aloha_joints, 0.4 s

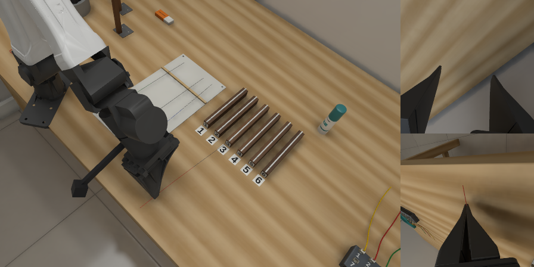R joints -31 0 138 7 84 -86, 361 -514 823, 54 -21 -81, -66 48 -57, 0. L joints 12 2 100 76 89 9, 298 243 928, 2 -1 -100, 5 100 -1, 75. Camera 420 -712 1399, 2 53 -85, 98 15 11
[0.201, 0.044, 1.749, 1.331, 1.561, 0.155, 1.00, -0.548, -0.005, 2.411, 0.120, 1.469, -1.502, 0.00]

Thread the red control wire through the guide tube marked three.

[0.201, 0.044, 1.749, 1.331, 1.561, 0.155, 1.00, -0.537, -0.005, 2.411, 0.120, 1.473, -1.496, 0.00]
